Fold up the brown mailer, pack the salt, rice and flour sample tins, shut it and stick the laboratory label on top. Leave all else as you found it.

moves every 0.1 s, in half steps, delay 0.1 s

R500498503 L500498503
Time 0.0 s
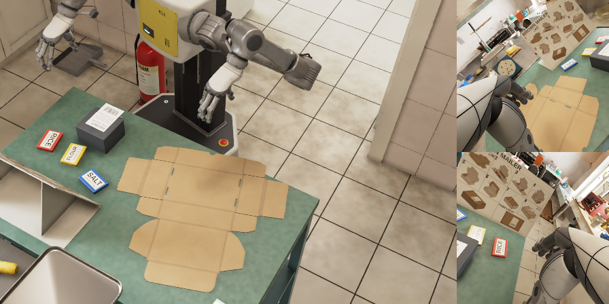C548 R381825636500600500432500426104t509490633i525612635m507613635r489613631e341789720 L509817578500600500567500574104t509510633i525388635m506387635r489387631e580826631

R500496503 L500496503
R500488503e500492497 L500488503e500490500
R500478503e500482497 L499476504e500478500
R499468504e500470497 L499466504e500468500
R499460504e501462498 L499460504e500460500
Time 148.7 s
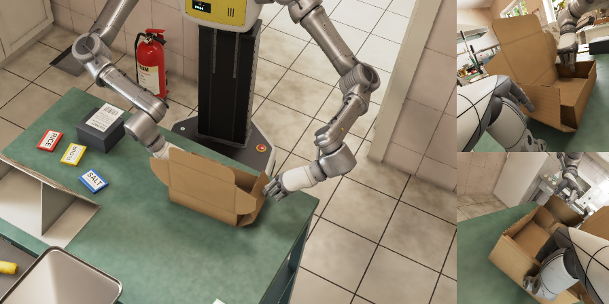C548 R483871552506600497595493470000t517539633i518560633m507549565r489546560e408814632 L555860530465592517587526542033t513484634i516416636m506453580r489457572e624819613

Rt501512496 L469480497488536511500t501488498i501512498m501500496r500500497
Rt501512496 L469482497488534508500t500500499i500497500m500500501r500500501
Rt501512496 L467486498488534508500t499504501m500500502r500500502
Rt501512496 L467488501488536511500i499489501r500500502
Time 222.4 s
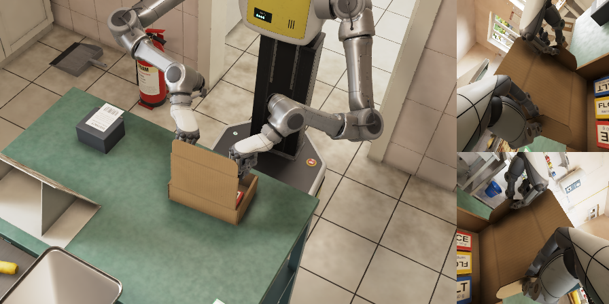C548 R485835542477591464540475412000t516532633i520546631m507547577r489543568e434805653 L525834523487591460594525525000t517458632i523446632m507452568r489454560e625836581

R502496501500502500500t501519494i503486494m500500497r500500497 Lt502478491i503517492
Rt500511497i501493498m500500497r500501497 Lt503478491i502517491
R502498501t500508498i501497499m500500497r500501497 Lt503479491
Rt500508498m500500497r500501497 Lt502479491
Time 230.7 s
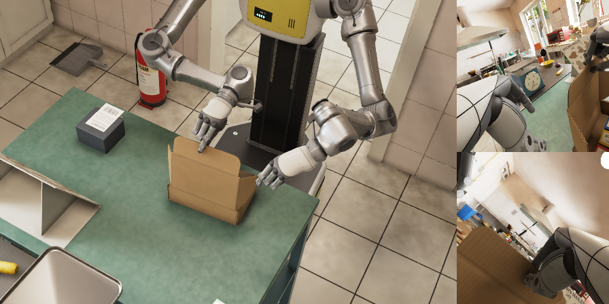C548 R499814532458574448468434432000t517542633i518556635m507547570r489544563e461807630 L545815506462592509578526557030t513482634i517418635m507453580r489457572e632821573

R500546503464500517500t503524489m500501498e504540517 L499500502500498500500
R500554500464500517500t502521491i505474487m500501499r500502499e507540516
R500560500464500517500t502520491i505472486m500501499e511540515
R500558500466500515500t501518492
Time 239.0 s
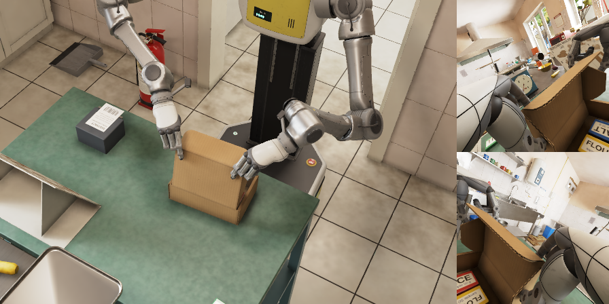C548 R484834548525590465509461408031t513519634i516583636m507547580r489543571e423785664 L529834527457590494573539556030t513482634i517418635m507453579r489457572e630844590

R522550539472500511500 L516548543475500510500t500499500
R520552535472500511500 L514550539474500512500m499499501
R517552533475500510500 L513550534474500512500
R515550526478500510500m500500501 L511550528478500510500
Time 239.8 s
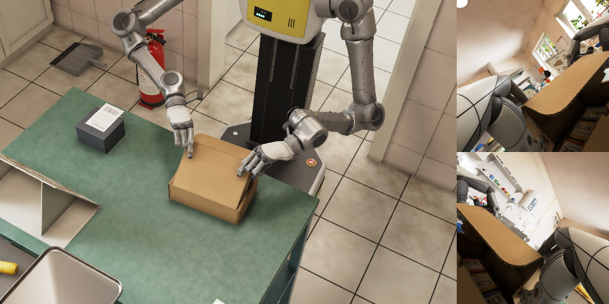C548 R489851559513577437516436425031t513519634i516584636m506547581r489543571e432827684 L534851539445577467566564539030t513481634i516417635m506453581r489457572e639861618

Li500501500
Rt500501500
R500498503t500499500i501499500e497494497
R492480512t499495500i501503500e483478504
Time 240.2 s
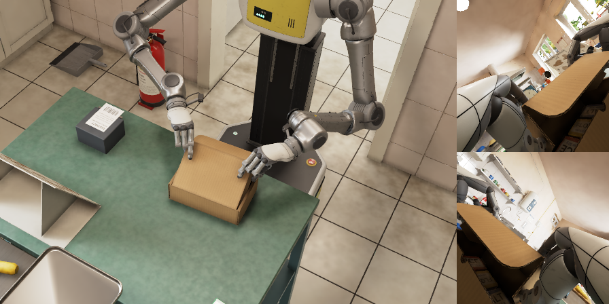C548 R489852559512576436516435426031t513519635i516584636m506547581r489543571e433830685 L534852539445576467566565538030t513481634i516416635m506453581r489457572e640861619

R486460522t499490499i501507499e469458508
R489446525508506499500t498489499i500510500e458428493 L500500503
R494448519518514500500t499493499i500507500e459408471
R503460508528520501500t500498500e472408447
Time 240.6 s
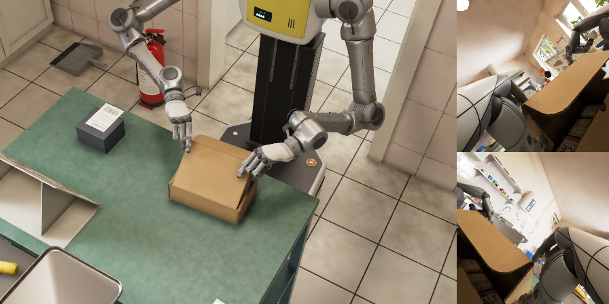C548 R487846563512577437514436424042t512510634i517591635m506547581r489543571e427821685 L534852539445576467566565538031t513481634i516416636m506453581r489457572e640861619

R510476501531522500500e488420434
R515482497534522500500e499430428 Li500502500
R515482497533524502500i499500500e507438427
R515482497533524502500 Li501503500
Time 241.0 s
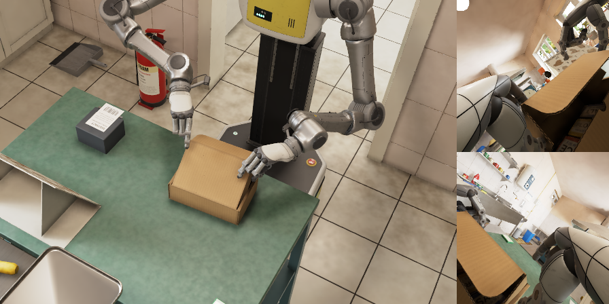C548 R488840564504588453502453412046t512508634i517594635m506547581r489543571e424805674 L534852539444576467566565538031t513481634i516416636m506453581r489457572e640861619

R515480497533524502500
R517482496534522500500
R518482494534522500500 Li500504499
R530488486531524500500
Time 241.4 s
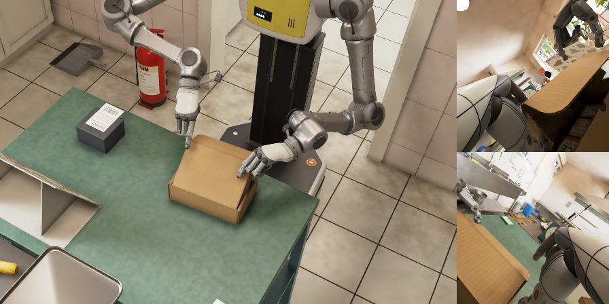C548 R490838564498597475487475404046t512508634i516594635m506547581r489543571e427795660 L535852539444576467566565538031t513481634i516416636m506453581r489457572e640861619

R548494478528526498500e557474412
R569504469522524495500e571488408
R580512465518522494500 Lt500499500i500502500
R576518470515518495500 Lt500495500i500505500m500500498r500500498
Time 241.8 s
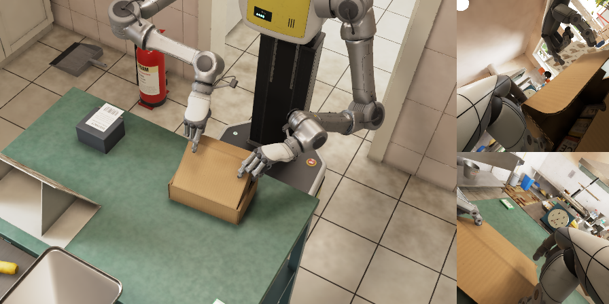C548 R499837560498600495470494405046t512508634i516594635m506547581r489543571e437790644 L534852539445576467566565538030t513481634i516416635m506453581r489457572e640861619

R561520478510516495500 L502496501t501492499i501508500m501500496r500500497
R536524494505510497500 L510484495t500493499r500500497
R518528507 L515472486500502497500t500495499m500500497r500500497
R505518510 L496468471501512490500m500500497r500500497
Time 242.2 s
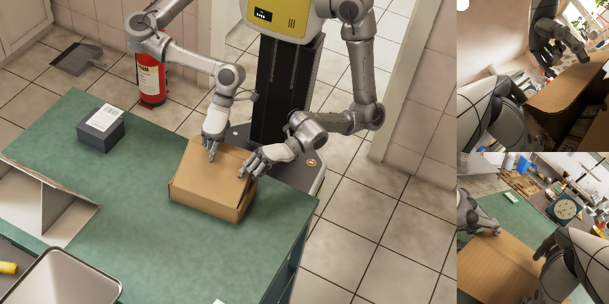C548 R511842556501600503459504409046t512508634i516594635m506547581r489543571e450793633 L535851538444576467566565538024t514476634i516419635m507453577r489457569e640861618

L471472460506520481500t499505501i499496500m500500504r500500503
R499502502t500502500i501496500m500500499 L452482454508526475500t499507501i499494500
Rt500507500i501491500m500500497r500501498 L444488455509528474500e468412380
Rt500507500m500500496r500500497 L440490456509528474500
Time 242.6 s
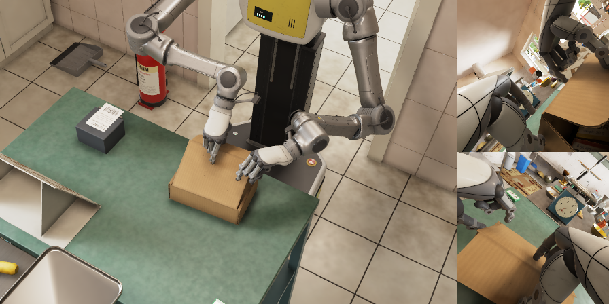C548 R512844556501600503459503409046t512508634i516594635m506547581r489543571e450795633 L531847531450583475577556532026t514478634i516420635m507453579r489457570e642848599

Rt500507500i501492500r500500497 L440490459509526474500i500499500
Rt500504500m501500497r500500497 L439492461509526474500
Rt500502500i501496500m501500497r500500497 L437494459508526475500
Ri500498500m500500497r500501498 L431504464505524478500
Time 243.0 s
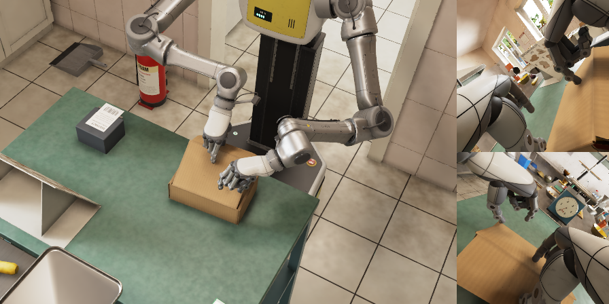C548 R512845556501600503459503409038t513514634i516589635m507547576r489544568e450795633 L520847522463592490590538519030t513481634i516417635m507453581r489457571e631831579

Rt500499500m500500499r500501500 L423518473504518483500
Ri500499500m500500501r500500501 L425532486503510490500
Rt499498500m500500502r500500502 L433540495
Rm500500503 L452546501498500499500
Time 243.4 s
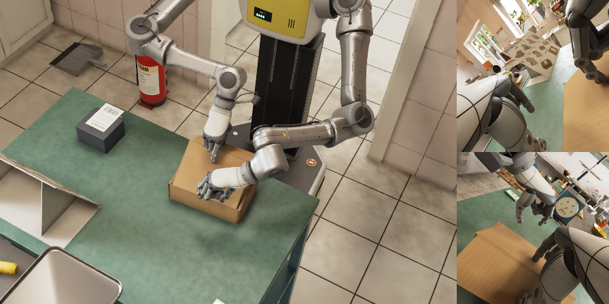C548 R512845556501600503459504409038t513514634i516589635m507547574r489544566e450795633 L505850516474596499596526507030t513481634i516417635m507453581r489457571e611819571

Rr500500502 L468546504
Ri500499500m500500502 L485544508
Rt500496500i500504500m500500503r500499504 L498538514
Ri500505500 L507522519
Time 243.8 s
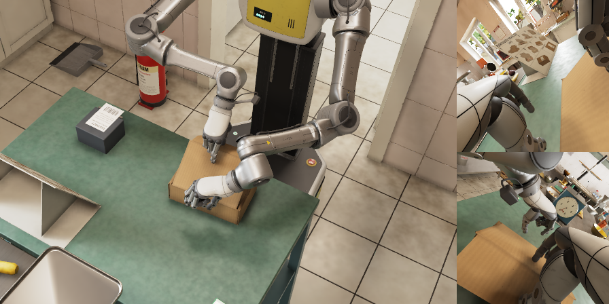C548 R512845556501600503459504409040t512512634i516590635m507547577r489544568e450795633 L498860516474597499596526507030t513481634i516417635m507453581r489457571e602821573

Ri500505500 L509508521
Rt500498500i500503500 L505500515
hold
hold
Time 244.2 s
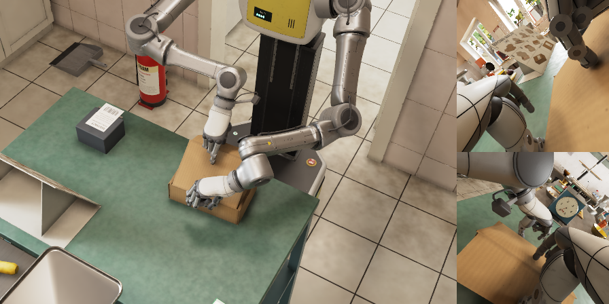C548 R512845557501600503459504409046t512509634i516595635m507547580r489543572e450795633 L499863519474597498596526507030t513481634i516417635m507453581r489457571e605825574

hold
hold
Ri500499501
R500502503492500503500
R500506506481500510500i500498500
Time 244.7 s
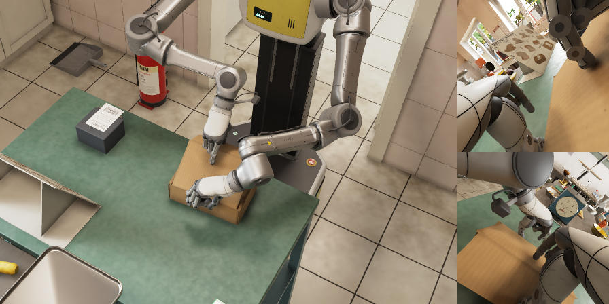C548 R512845556501600503459503409047t512508634i516596636m507547580r489543572e450795633 L499863519474597498596526507030t513481634i516417635m507453581r489457571e605825574

R502512507473500513500e496516507
R502512507470500514500e499522507
R502512507468500512500i500499500e501526508
R502512507467500514500
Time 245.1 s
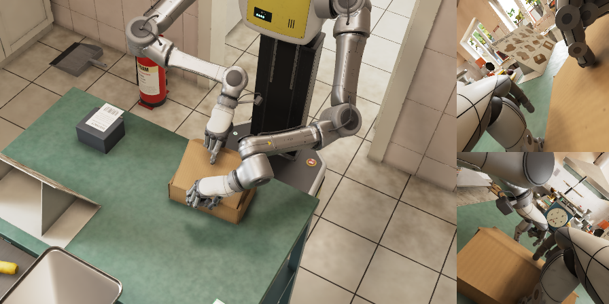C548 R512846556493599484460483410046t512508634i516594635m507547580r489543572e450798634 L499863519474597498596526507030t513481634i516417635m507453581r489457571e605825574

R502512507467500514500
R502512504467500514500
R499512502466500515500
R500512500464500517500e510528503
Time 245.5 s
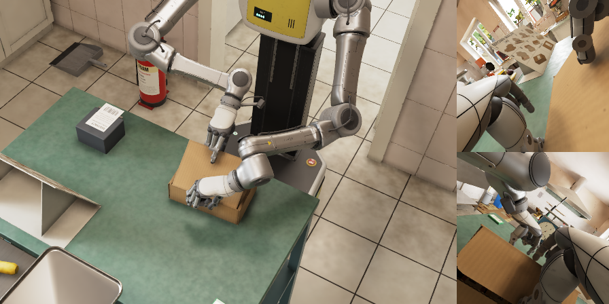C548 R512848556484591463463459417046t512508634i516593636m507547580r489543572e450804636 L499863519474597498596526507030t513481634i516417635m507453581r489457571e605825574

R500510500464500517500e513524500
R498510499466500515500t500501499e513522500
R497514500471500512500
R500516503475500510500
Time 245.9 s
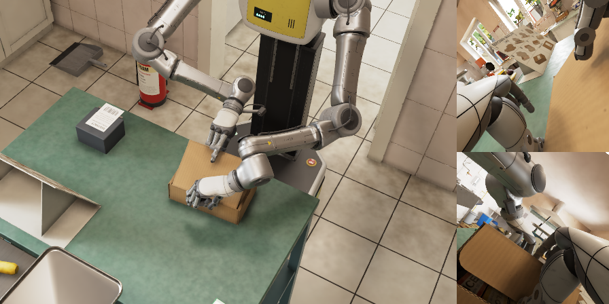C548 R512850555474578443469437429046t512508634i516593636m507547580r489543572e453809636 L499863519474597498596526507030t513481634i516417635m507453581r489457571e605825574

R502518507484500507500
R503518508496500502500m500500501
R502514507503500497500t500501501
hold
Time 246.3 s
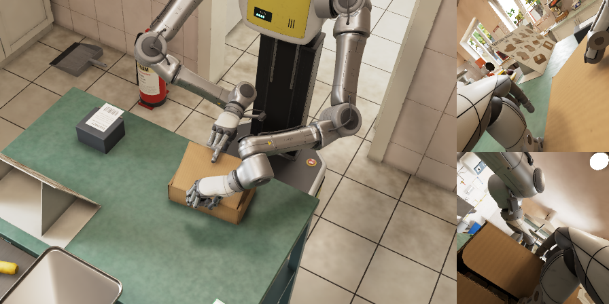C548 R512853556472572437471431434046t512508633i516593636m507547580r489543572e455813637 L499863519474597498596526507030t513481634i516417635m507453581r489457571e605824574

R499502502
Rm499500501
hold
hold
hold
hold
hold
hold
Rm501500500 Lt500501499
hold
Lt500501500
hold
hold
hold
hold
hold
Lt500502500
Rt500502500
Rm499500501
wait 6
Rm501500500
Rt501502499
hold
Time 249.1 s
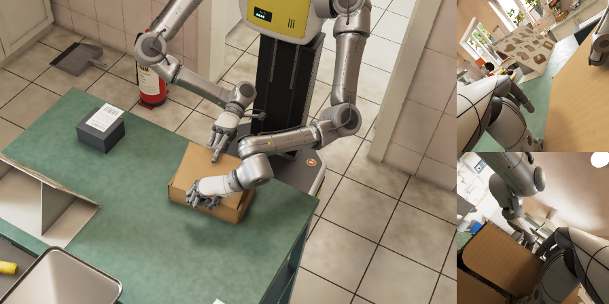C548 R512853557473573437470432433046t512508634i516593636m507547580r489543572e455814638 L499863519474597498596526507030t513482634i516417635m507453581r489457571e605824574

hold
Lt500501501
Rt501503501
Rt501504501
hold
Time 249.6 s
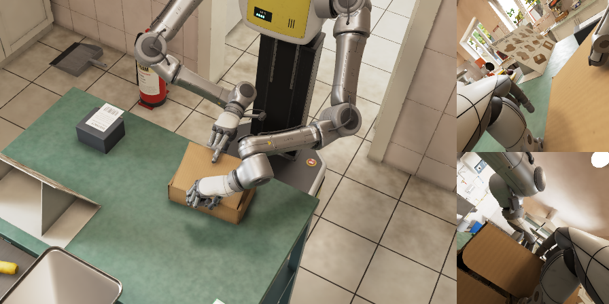C548 R512853557473573437470432433046t512508633i516593636m507547580r489543572e455813638 L499863519474597498596526507031t513482635i516417635m507453581r489457571e605824574

hold
Rt501504500 Lt500500499
Rm499500500
Lt500500499
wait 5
Rm501500500
Lt500501501
hold
R497500500503500500500t500501501i500497500
R499504502511500496500t500500501i500496500
